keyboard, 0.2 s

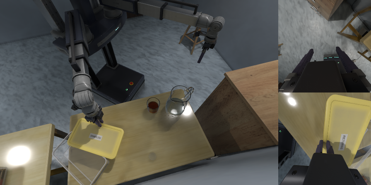R -253 673 207, -3 99 -11, -27 -12 -96, 12. L 393 675 665, 0 100 0, -52 0 -85, 80. Camera 795, -5 86 50, 100 6 0

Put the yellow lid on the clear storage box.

R> a20 f1 s34 e7 x12
